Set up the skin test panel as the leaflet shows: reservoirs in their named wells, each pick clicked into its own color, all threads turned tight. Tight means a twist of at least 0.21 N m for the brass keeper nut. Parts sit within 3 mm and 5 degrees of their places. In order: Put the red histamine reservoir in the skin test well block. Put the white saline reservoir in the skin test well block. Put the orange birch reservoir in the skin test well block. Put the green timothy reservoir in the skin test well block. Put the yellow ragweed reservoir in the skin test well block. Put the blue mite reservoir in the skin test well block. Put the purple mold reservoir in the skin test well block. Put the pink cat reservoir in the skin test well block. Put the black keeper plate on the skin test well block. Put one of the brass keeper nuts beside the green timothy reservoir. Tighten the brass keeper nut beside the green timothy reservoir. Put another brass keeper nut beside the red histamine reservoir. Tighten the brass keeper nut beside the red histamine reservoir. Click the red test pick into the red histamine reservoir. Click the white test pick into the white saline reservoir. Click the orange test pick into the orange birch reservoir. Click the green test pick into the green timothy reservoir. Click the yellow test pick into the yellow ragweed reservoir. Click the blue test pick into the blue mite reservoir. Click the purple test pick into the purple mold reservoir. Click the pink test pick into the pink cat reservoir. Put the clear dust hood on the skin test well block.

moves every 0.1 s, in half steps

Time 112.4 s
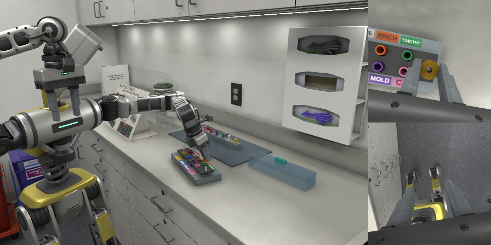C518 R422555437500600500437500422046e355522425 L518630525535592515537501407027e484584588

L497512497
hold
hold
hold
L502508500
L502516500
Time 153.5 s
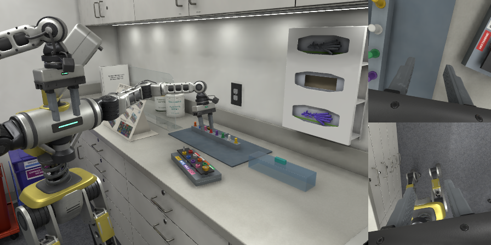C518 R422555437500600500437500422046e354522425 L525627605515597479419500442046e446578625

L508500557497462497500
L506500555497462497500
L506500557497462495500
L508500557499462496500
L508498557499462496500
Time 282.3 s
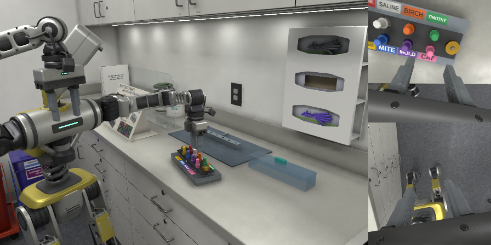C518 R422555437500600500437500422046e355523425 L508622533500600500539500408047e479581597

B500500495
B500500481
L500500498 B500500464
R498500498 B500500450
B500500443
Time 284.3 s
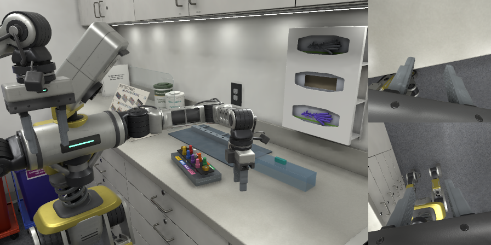C518 R436555383500600500421500439046e365523390 L542623456500600500516500401047e526581528

B554500499
B547500499
B538500500
B527500500
B516500500
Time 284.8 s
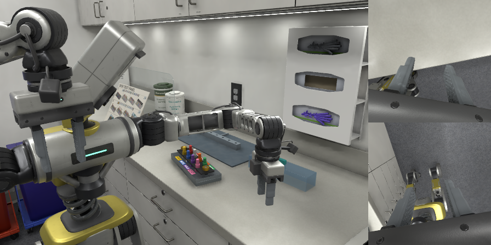C518 R449556365500600500421500439046e379523371 L555623439500600501516501401047e540581509

B506500502
B500500511
B499500526
L500500502 B500500541
B500500554
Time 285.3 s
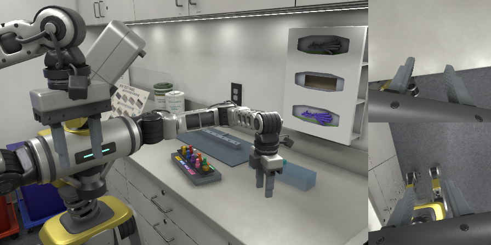C518 R457555368500600500427500432046e387523367 L557622451500600500525500403047e537581517

R502500500 L500500502 B500500563
L500500504 B501500568
R502500502 B501500568
B500500565
B500500558
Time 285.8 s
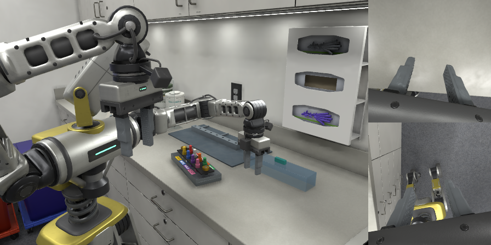C518 R479555381500600500446500416046e411522362 L554623486500600500548500412047e519581544

B500500548
R499500497 B500500534
L502500496 B500500518
hold
R499500497 L500500496
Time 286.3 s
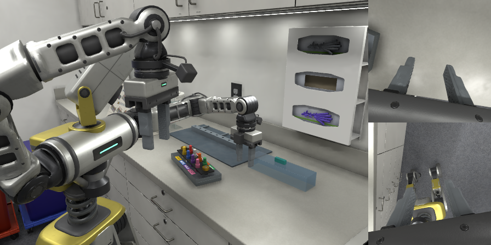C518 R485555386500600500453500412046e422523362 L551622498500600500556500417047e509581555

hold
L500500500
hold
hold
L503500503500504500500
L509500509500510500500
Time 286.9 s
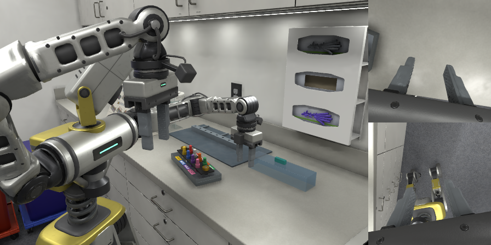C518 R485555386500600500453500412046e421523361 L552622498500600500555500416047e510581554

L520500515500518500500
L526498520500526500500
L531498525500532500500
L535500529500536500500
L537500530500536500500
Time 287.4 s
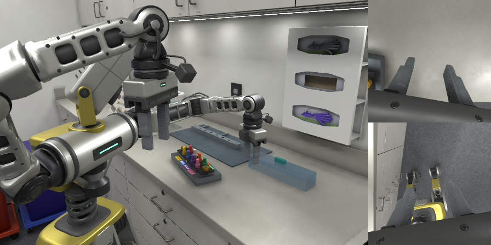C518 R485555386500600500453500412046e421523361 L559622503500600500532500405047e510581554

L535498529500536500500
L535498529501536498500
L537498530501536498500
L537498530500536500500
L536498527500538500500
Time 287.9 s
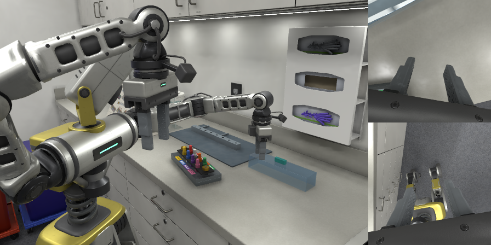C518 R485555386500600500453500412046e421523361 L569622512500600500498500400047e512582552

L536498527501538498500
L537498530501536498500
L537498530500536500500
L535498529500536500500
L535498529501536498500
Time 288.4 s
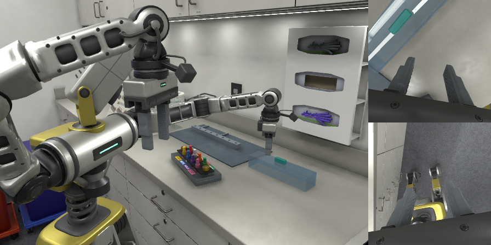C518 R485555386500600500453500412046e421523361 L579621519499600500464500407047e515581548

L537498530501538498500
L538498528501538498500
L536500527501536498500
L535500529500534500500
L534498528500534500500
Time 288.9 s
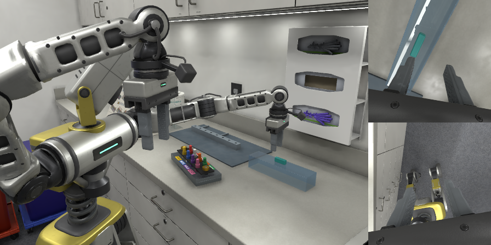C518 R485555386500600500453500412046e421523361 L589621527500600499434499424047e520580541

L528498521503528499500
L521500516503522499500
L514498513501516498500
L509498509500510500500
hold
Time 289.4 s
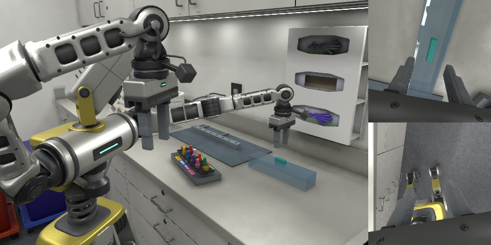C518 R485555386500600500453500412046e421523361 L594621532500600500421500439047e523578535

hold
hold
hold
hold
L501512498500500500483
L500526496
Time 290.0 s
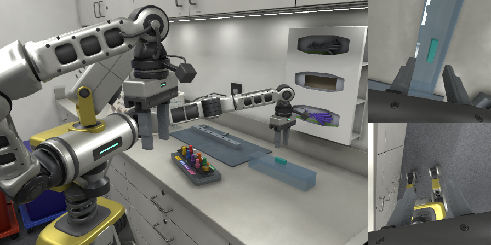C518 R485555386500600500453500412046e421523361 L594621531500600500421500439030e523579534

Re500500500 L499544493e494514513
L499558493
L500560496
L499550497
L501534498
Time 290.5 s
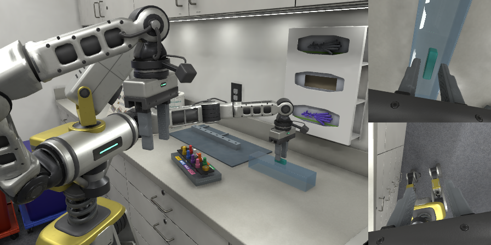C518 R485555386500600500453500412046e421523361 L594635530500600500421500439030e522584536

L500520500
L500510500
hold
L500500500
L500500500500500500471
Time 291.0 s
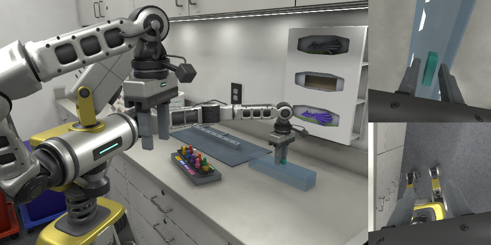C518 R485555386500600500453500412046e421523361 L594638530500600500421500439030e522585536

hold
hold
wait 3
L500488500
L500472500
L500444500
